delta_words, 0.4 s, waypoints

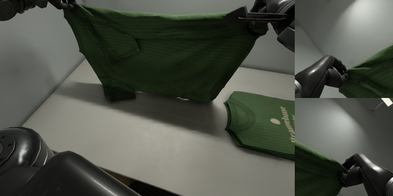R 276 166 383, 20 75 63, 22 -66 72, 1, tips 16 42 122, 22 58 126, 4 59 125, -13 54 122, -27 55 109. L -272 168 553, 20 75 63, -22 66 -72, 0, tips 17 -43 122, 21 -59 125, 4 -57 125, -13 -53 122, -28 -55 109. Base. Head 29 49. Camera 557, -2 78 62, 100 3 0

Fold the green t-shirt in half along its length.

R right 11 down 30 away 33 tipaway 1 tipright 1 close 1t502519492i498485494m500492497r500498500l500499500 L right 10 down 30 away 33 tipaway 2t501483492i499514494m500505498r500500500l500499500 B500500500
